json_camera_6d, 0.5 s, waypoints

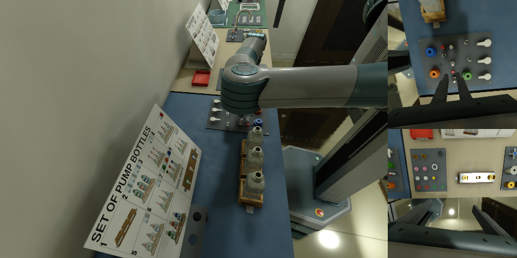R 438 -575 946, 7 64 76, 36 -73 58, 128. L 242 -147 855, 7 65 76, -98 -8 16, 24. Base. Camera 662, -7 -64 -77
{"right": {"position": [0.438, -0.575, 0.946], "rotation": [-0.929, -0.237, 0.286, 0.364, -0.730, 0.579], "gripper": 0.128}, "left": {"position": [0.242, -0.147, 0.855], "rotation": [-0.160, 0.757, -0.634, -0.985, -0.076, 0.158], "gripper": 0.024}, "base": [0.000, 0.000, 0.000]}

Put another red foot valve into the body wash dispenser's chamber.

{"right": {"position": [0.438, -0.575, 0.944], "rotation": [-0.929, -0.238, 0.284, 0.364, -0.730, 0.578], "gripper": 0.128}, "left": {"position": [0.244, -0.107, 0.906], "rotation": [-0.185, 0.760, -0.623, -0.981, -0.100, 0.169], "gripper": 0.024}, "base": [0.000, 0.000, 0.000]}
